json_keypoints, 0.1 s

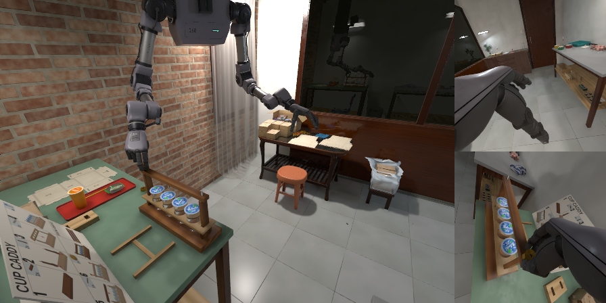R 389 -410 1008, -3 0 -100, 97 -23 -3, 21, tips 15 28 124, 22 63 125, 5 66 125, -12 43 56, -28 40 51. L 458 353 1050, 44 -22 -87, -75 -62 -23, 96, tips 15 12 123, 26 -105 124, 5 -106 125, -16 -106 122, -40 -102 103. Base. Camera 1192 -435 1380, -82 40 -40, 45 89 -3
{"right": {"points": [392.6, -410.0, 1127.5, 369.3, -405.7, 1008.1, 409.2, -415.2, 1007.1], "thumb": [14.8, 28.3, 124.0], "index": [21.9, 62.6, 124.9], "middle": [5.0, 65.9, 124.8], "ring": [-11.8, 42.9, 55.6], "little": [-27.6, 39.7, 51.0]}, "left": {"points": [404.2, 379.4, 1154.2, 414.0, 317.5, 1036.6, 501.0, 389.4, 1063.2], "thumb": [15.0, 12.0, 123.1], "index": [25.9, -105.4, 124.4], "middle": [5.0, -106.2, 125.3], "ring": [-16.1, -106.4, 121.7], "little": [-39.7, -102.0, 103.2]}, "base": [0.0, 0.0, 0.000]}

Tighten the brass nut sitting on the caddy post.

{"right": {"points": [393.7, -409.3, 1126.9, 381.2, -402.6, 1007.1, 401.0, -419.4, 1006.9], "thumb": [16.6, 47.0, 118.1], "index": [20.9, 54.5, 122.6], "middle": [5.0, 56.7, 121.7], "ring": [-11.7, 43.0, 55.5], "little": [-27.4, 39.8, 50.9]}, "left": {"points": [404.1, 379.2, 1154.1, 413.9, 317.3, 1036.5, 501.0, 389.1, 1063.1]}}
